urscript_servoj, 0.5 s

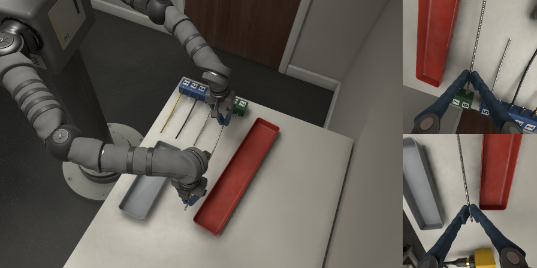R joints 83 41 -82 53 -132 109 -108, 666 -425 928, 0 0 -100, 100 -10 0, 3. L joints 82 -12 -86 32 -133 92 -79, 699 -74 896, 19 -2 -98, -98 10 -20, 5. Camera 782 -810 1998, -12 51 -85, 96 27 3
servoj([1.4438, 0.7210, -1.4237, 0.9271, -2.2964, 1.9008, -1.8849]) # right
rq_move(250) # right
servoj([1.4295, -0.2042, -1.5070, 0.5538, -2.3267, 1.6104, -1.3728]) # left
rq_move(245) # left

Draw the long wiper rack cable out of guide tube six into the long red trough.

servoj([1.4504, 0.6714, -1.3975, 0.8600, -2.3118, 1.8370, -1.8202]) # right
rq_move(255) # right
servoj([1.4503, -0.1063, -1.4882, 0.7269, -2.3970, 1.4272, -1.2570]) # left
rq_move(255) # left
